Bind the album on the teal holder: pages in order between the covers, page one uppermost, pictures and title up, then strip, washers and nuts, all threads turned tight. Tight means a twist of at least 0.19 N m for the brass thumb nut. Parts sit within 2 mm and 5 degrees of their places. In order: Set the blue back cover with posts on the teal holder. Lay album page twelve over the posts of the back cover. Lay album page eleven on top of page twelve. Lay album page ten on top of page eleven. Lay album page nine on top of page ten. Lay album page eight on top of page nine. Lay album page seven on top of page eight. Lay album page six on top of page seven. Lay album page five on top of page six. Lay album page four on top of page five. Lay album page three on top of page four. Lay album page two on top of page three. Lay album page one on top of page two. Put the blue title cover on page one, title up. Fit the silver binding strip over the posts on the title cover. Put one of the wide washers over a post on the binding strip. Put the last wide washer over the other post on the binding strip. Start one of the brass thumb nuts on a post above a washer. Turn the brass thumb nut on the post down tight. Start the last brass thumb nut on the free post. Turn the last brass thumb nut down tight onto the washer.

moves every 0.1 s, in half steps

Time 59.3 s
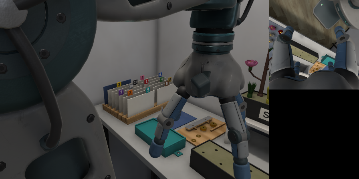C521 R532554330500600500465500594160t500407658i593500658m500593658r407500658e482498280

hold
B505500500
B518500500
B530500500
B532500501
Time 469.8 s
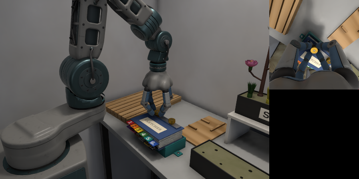C521 R522589427500600500560500420029t500476657i524500658m500524657r476500657e477477397

R500500500500382500500
R500502500500390500500t500499500r499500500
R498502499500430500500
R498500499500474500500
R500500500
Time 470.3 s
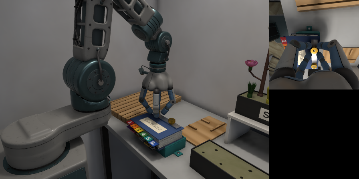C521 R522590427500600500599500483031t500475657i525500658m500525657r475500657e479477393

hold
R503500499500506500500t500505500i495500500m500495500r505500500
R500498500500530500500r510500500
R500500500500556500500t500505500i495500500r504500500
R500500500500566500500t500505500i495500500m500495500r502500500
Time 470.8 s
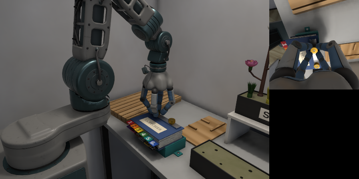C521 R522590427500600500593500462023t500479658i521500658m500521657r480500658e479477394

R500500500500566500500t500501499i498500499m500499499r503500498
R500500500500566500500t500509495i486500493m500486493r517500492
R500500500500566500500t500517490i474500484m500473484r529500483
R500500500500564500500t500522487i466500477m500466478r535500477
R500498500500564500500t500519489i470500481m500470481r532500480
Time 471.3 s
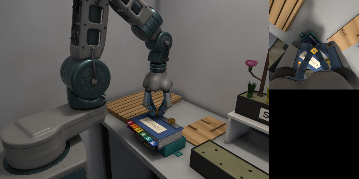C521 R522590427500600500554500416018t500482656i518500657m500519657r482500657e477477397

R500498500500566500500t500520488i468500478m500468478r534500477
R499498502500568500500
R499498502500566500500
R499498502500564500500
R499498502500548500500
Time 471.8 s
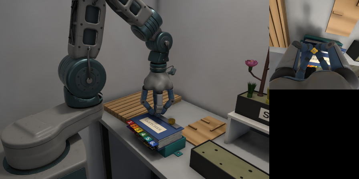C521 R522590427500600500497500400018t500482656i518500657m500519657r482500657e476477399

R499498502500532500500
R500500500500500500500
hold
hold
hold
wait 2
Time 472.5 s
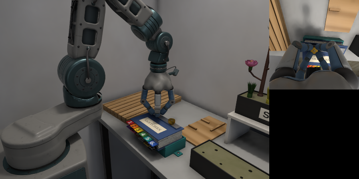C521 R522590427500600500490500400018t500482656i518500657m500519657r482500657e476477400

R500500500500506500500
R500500500500510500500
hold
hold
R501500503500488500500
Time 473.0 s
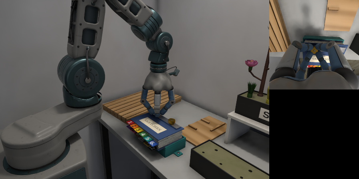C521 R522590427499600500487500401018t500482656i518500657m500519657r482500657e475477400

R503500504500478500500
R503500504500484500500
hold
hold
R504500505503498499500
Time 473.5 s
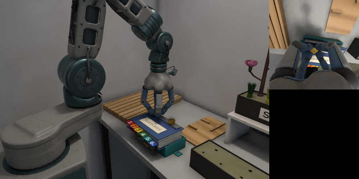C521 R522590427499600499498499400018t500482656i518500657m500519657r482500657e476477400

R506500506503496499500
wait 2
Rt500519490m499467478
hold
Rt500514492i475501485m499474484r527501484
Rt500505498i491500496m500491496r509500496
R503500504t500499500i501500500m500501500r499500500
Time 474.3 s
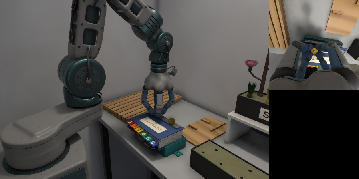C521 R522590427499600500499500400019t500482656i518500657m500520657r480500657e476477400

Rt500497500i503500500m500503500r497500500
R502500501t500495500i505500500m500504500r496500500
R500498500t500482500i519500500m500517499r482500499
R498492499t500482501i519500500m500521499r479500499
R498470499i514500500m500515500r485500500
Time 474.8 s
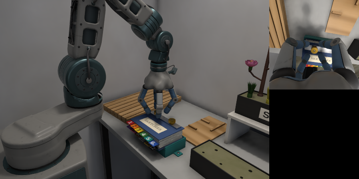C521 R522589427500600500499500400055t500464657i536500657m500538657r463500657e475477399

R499446502i506500500m500506500r494500500
R495436509
R489440521
R471448553
R456456581
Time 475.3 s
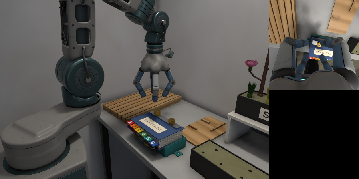C521 R518573435500600501499501400060t500461657i539500657m500540657r460500657e466476396

R449464595
R451470592
R458476577500500500500
R467482562
R477488542
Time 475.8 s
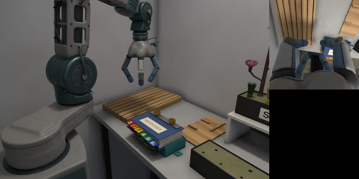C521 R507566456500600500499500400060t500461657i539500657m500540657r460500657e462476404

R488492523
R494496511
hold
hold
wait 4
R503502499
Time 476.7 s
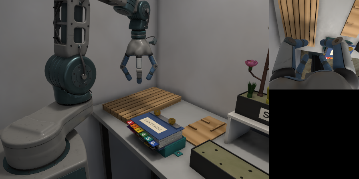C521 R505565458500600500499500400060t500461657i539500657m500540657r460500657e462476406

hold
hold
hold
hold
hold
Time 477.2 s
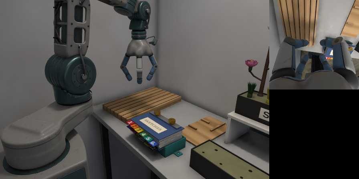C521 R506566458500600500499500400060t500461657i539500657m500540657r460500657e462476406

hold
hold
hold
hold
hold
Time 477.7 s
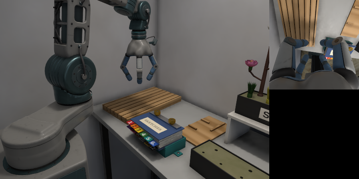C521 R506566458500600500499500400060t500461657i539500657m500540657r460500657e462476406

done
